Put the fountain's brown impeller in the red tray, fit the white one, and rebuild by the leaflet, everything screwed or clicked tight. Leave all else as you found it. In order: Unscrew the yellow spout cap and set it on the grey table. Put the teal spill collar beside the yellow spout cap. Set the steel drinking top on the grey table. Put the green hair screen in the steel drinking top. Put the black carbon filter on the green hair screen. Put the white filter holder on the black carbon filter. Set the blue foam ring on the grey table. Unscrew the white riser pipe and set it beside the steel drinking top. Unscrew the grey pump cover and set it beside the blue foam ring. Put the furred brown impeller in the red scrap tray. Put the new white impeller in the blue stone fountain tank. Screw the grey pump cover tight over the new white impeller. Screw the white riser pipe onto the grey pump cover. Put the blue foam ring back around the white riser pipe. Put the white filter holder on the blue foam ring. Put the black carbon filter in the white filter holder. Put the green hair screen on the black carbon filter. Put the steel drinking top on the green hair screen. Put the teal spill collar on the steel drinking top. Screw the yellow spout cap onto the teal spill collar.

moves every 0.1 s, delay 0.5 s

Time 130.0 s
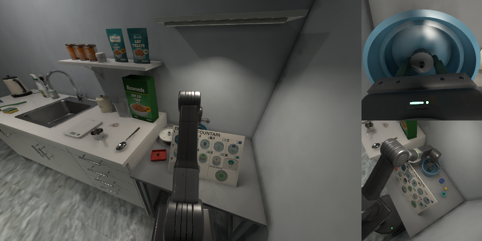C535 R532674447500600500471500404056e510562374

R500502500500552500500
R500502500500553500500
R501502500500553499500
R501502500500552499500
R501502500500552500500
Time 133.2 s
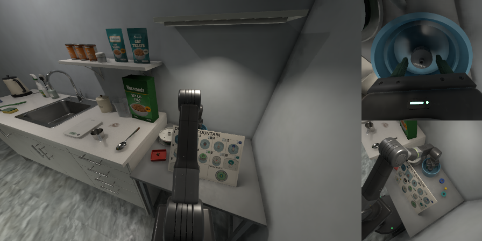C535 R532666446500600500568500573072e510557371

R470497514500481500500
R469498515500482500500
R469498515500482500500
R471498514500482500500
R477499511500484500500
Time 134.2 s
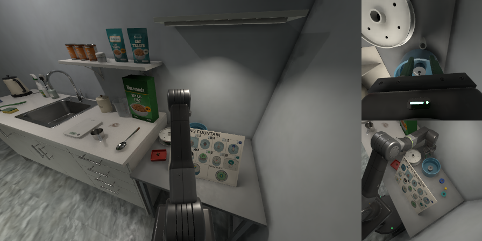C535 R508653459501600500522500597040e497560373

hold
R500499499500500500500
hold
hold
R501508499
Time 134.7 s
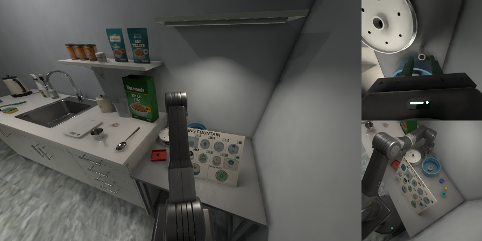C535 R504656461500600500515500599040e495563375

R501517499
R500522499
R500522499
R500516499
R500508500
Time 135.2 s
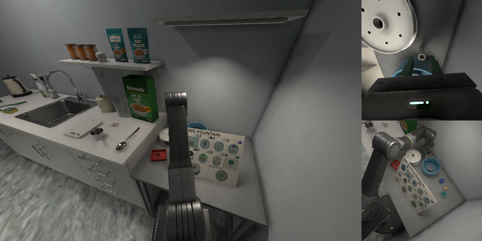C535 R503657461500600500515500599040e495564376

R500502499
hold
hold
R500499499500500500460
hold
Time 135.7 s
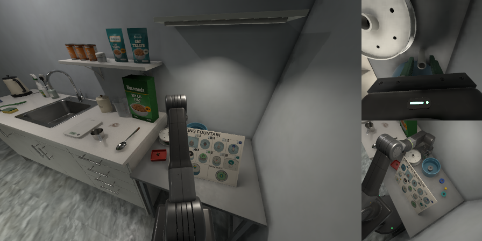C535 R503667461500600500515500599040e495568378

hold
hold
hold
hold
hold
hold
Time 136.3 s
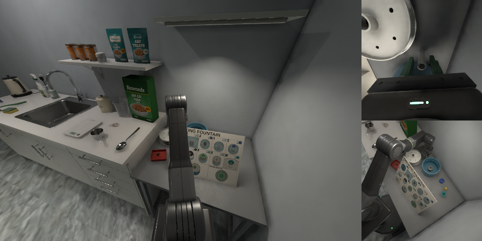C535 R503667461500600500515500599020e495568378

R501489499
R501478499500499500500
R502470498500495500500
R504467497500490500500
R506460497500485500500
R509457495500482500500
R516464490500481500500
R523475486500482500500
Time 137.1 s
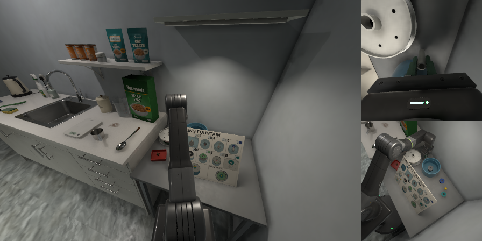C535 R504661461500600500514500599020e495564376

R532486482500482500500
R539494479500481500500
R540499479500481500500
R536503480500483500500
R526513485500489499500
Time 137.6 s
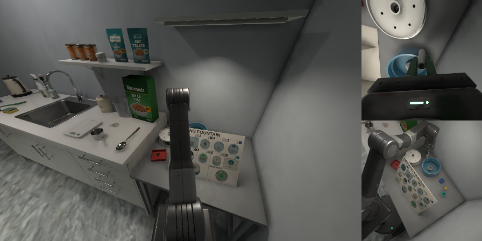C535 R510641458500600500482500598020e499554369

R515522491499494499500
R507523496
R502518498
R499509498
R499502499501500500500
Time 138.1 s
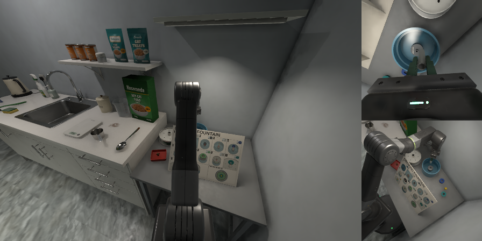C535 R529640448499600501451499587020e509548364

hold
hold
R500502499
R499504499
R499505499
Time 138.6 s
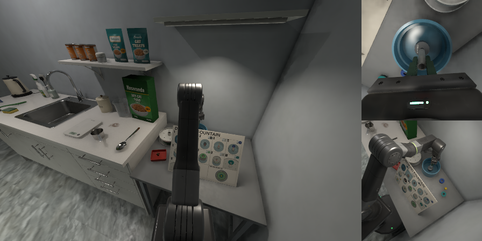C535 R532650446500600500448500585020e510551366

R500504499
R500503499
R500502499
hold
R500500499
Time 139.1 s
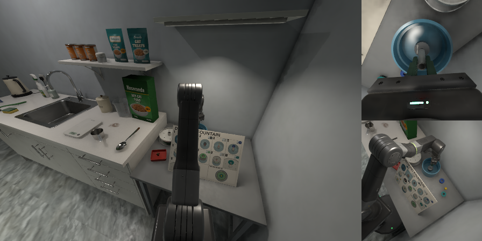C535 R532652446500600500448500585020e510551366

hold
hold
R500501499
R500504499
R499505499
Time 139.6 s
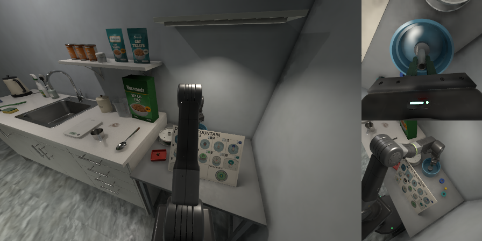C535 R532653446500600500448500585020e510552367

R499505499
R500505499
R500507499
R500509500
R500511499
hold
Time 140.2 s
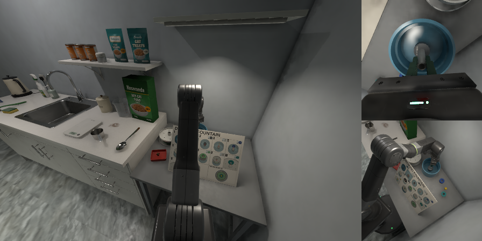C535 R532655446500600500448500585020e510552367

R500510499
hold
hold
R500506499
R500503499
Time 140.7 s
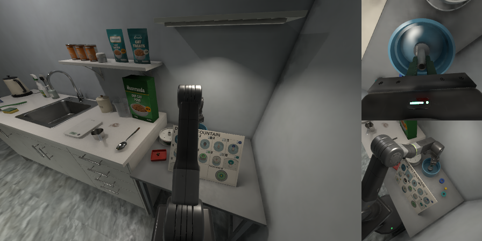C535 R532655447500600501448500586020e510553368

R500500499
R500498499
R500497499
hold
hold
R500498499
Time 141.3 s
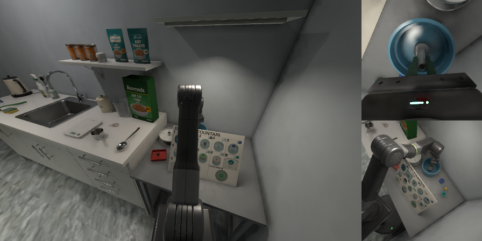C535 R532655447501600500448500585020e510553368

R500499499500500500517
hold
hold
hold
hold
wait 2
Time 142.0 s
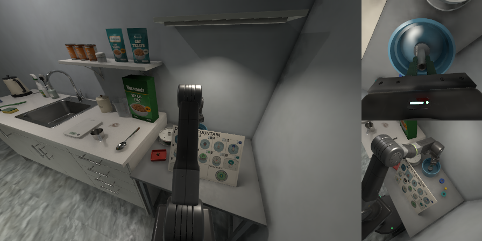C535 R532655446501600500448500585020e510552367

hold
R499489499
R500478499500500500537
R506470498500498500500
R514469498500496500500
R529482496500490500500
R544497496500485500500
R550509495500483500500
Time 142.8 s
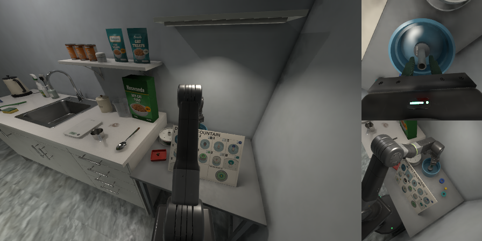C535 R532651446500600500448500585037e510551366

R549515495500482500500
R546521495500482500500
R544526496500482500500
R537534496500481500500
R528539497500482499500
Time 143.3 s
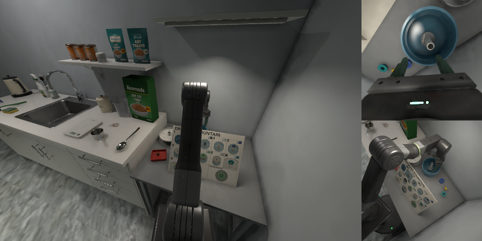C535 R547643445500600500434500575074e518551365

R518539497500484499500
R511535498500486499500
R506527499501492500500
R502518499
R501508499
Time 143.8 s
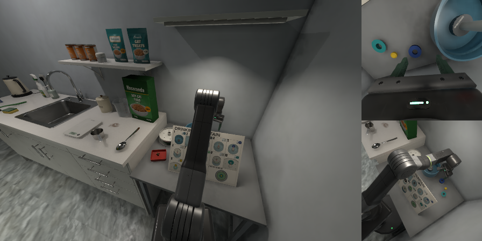C535 R571659443499600500412499547074e531562370

R500502499500500499500
hold
hold
hold
R499506499
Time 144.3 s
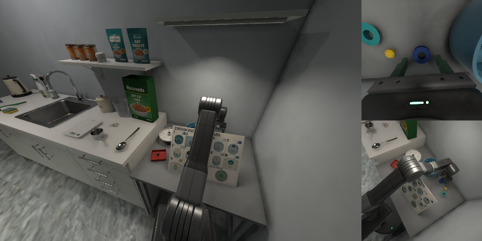C535 R576675443499600500405499532074e535569374

R499512499
R499512499
R499507499
R499503499
hold
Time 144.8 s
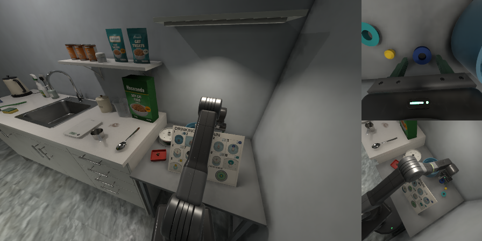C535 R576676443500600500405500532074e535570374

R499499499500500500475
hold
hold
hold
hold
